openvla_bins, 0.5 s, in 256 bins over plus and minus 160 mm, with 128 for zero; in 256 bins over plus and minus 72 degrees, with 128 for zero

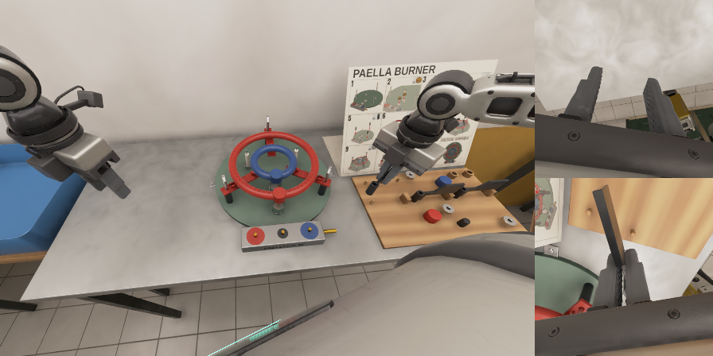R 283 -3 484, 0 62 78, 58 64 -51, 6. L -297 18 381, 0 62 79, 94 26 -20, 45. Base. Head -22 52. Camera 1341, 0 -62 -78

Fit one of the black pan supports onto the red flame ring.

71 99 113 128 70 55 1 128 128 128 128 128 128 104 128 128 128 128 128
